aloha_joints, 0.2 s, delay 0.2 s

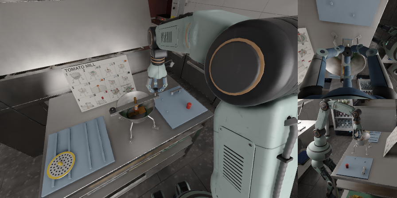R joints -2 13 85 0 73 -166, 483 15 240, -1 0 -100, -98 21 1, 20, tips 0 -17 146, 15 9 146, -18 10 146. Torso joints 243. Base. Camera 52 186 632, 67 -20 -71, -29 -96 0
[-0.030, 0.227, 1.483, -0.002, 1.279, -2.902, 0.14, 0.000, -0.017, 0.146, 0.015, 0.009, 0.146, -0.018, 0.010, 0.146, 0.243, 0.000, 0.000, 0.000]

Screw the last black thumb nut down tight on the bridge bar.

[-0.030, 0.241, 1.528, -0.002, 1.219, -2.902, 0.04, 0.000, -0.002, 0.139, -0.003, 0.000, 0.136, 0.002, -0.002, 0.134, 0.243, 0.000, 0.000, 0.000]
